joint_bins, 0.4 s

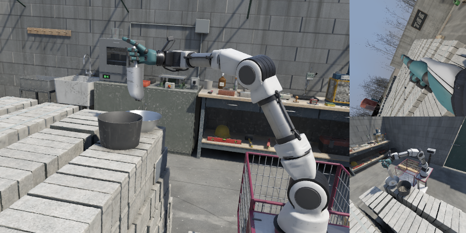R joints 105 27 -23 70 105 68 4, 120 -806 1436, 91 -38 14, -37 -92 -13, 0, tips 70 93 80, 22 41 62, 6 39 53, -12 41 47. Camera 1179 -399 1481, -95 -17 -26, -20 98 7

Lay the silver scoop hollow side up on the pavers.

107 112 135 151 130 118 103 0 128 128 128 128 128 128 128 128 128 128 128 128
